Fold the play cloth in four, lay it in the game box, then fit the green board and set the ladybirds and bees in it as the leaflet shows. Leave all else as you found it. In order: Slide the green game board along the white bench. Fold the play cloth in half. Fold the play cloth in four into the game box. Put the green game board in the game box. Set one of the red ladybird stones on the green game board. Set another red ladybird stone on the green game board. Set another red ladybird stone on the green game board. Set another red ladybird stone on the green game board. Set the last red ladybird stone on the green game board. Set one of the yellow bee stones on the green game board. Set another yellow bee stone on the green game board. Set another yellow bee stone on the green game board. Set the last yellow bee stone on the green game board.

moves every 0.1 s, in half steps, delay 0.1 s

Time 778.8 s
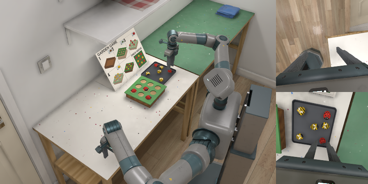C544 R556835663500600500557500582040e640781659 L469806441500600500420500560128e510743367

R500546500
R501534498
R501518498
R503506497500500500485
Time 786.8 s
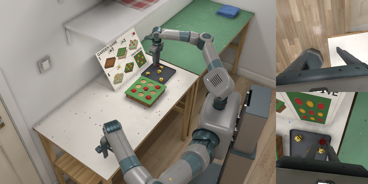C544 R531840681501600500557500582038e613777660 L469806442500600500420500560128e511742367

R501520498
R501508498500500500487
hold
hold
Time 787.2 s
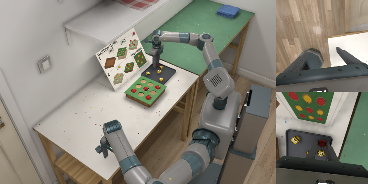C544 R531844681501600500557500582031e613778660 L469806441500600500420500560128e511742367

hold
R501494498502500501492
R501474498
R500448497
R496414486
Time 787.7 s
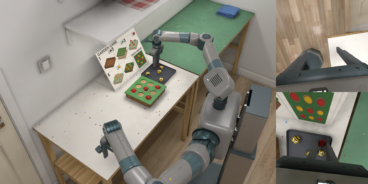C544 R531840681500600500557500582031e614777660 L469806442500600500420500560128e511742367

R486396467
R470412430e470462493
R452446395e457470493
R440478372498500499500e447480492
